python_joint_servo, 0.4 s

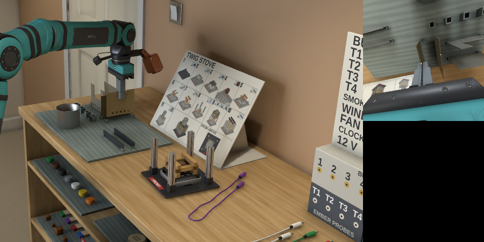R joints -6 12 86 0 81 25, 778 76 109, 0 0 -100, 33 95 0, 2. Base. Camera -669 -1296 795, 74 56 -36, 62 -79 4
arm.servo_j([-0.106, 0.209, 1.508, -0.002, 1.418, 0.438])
arm.gripper.move(0.002)
base.move(0.000, 0.000, 0.000)

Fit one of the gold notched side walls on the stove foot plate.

arm.servo_j([-0.008, 0.141, 1.512, -0.001, 1.484, 0.360])
arm.gripper.move(0.000)
